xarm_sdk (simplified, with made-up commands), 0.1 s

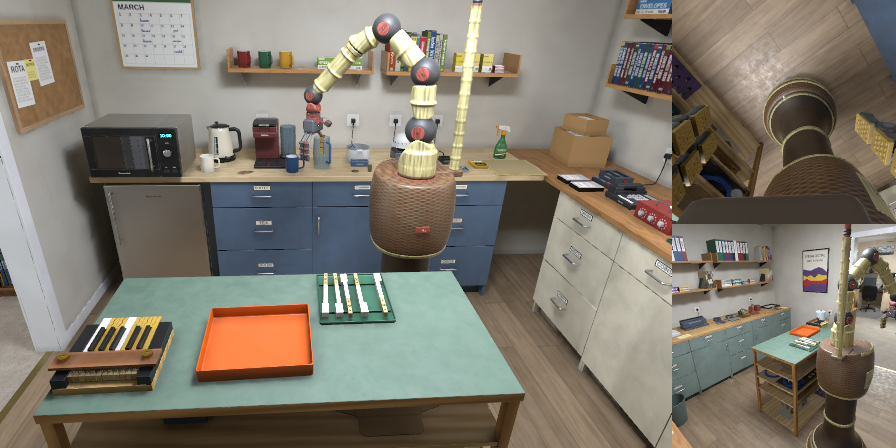R -190 -429 275, 1 0 -100, -82 58 -1, 132. Base. Camera 1770 -547 853, -90 11 -42, 11 99 2
arm.set_servo_cartesian([-190.1, -429.3, 275.2, -179.7, 0.5, -125.3])
arm.set_gripper_position(850)
base.move(0.0, 0.0, 0.0)

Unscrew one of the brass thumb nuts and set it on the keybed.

arm.set_servo_cartesian([-190.2, -429.4, 275.2, -179.7, 0.6, -125.3])
base.move(1.7, -26.7, 0.0)
